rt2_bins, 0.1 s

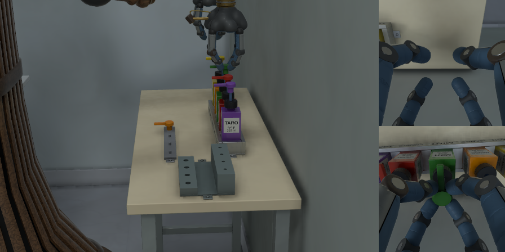R 638 42 222, 0 -1 -100, 75 66 0, 22, tips 0 -20 178, 21 0 178, 0 21 178, -21 0 178. L 619 413 247, -1 0 -100, -70 71 0, 50, tips 0 35 178, 35 0 178, 0 -35 178, -35 1 178. Base. Camera 458 -1734 656, 3 94 -34, 100 -4 -1

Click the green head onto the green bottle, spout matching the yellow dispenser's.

0 128 128 126 128 128 128 245 128 128 128 128 128 128 128 128 128 128 128 128 128 128 128 128 128 128 190 128 128 128 128 128 128 128 128 128 128 128 128 128 128 128
